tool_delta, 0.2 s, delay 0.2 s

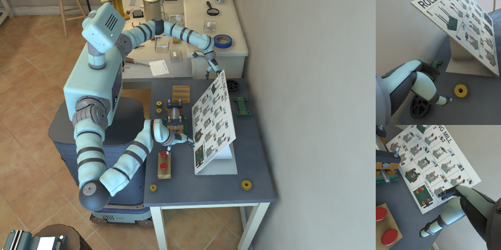R -34 936 688, 0 100 0, 93 0 37, 81, tips 13 -10 103, 18 89 104, 3 90 105. L 133 999 1194, -14 97 -21, -77 3 64, 58, tips 13 -5 104, 17 -76 106, 4 -76 105. Base. Camera 1113, 0 75 66, 100 0 0

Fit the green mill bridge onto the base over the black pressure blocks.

R500500501500500500500t500500501i500500500m500500500 L440413538498502466498t500501500i500502500m500502500
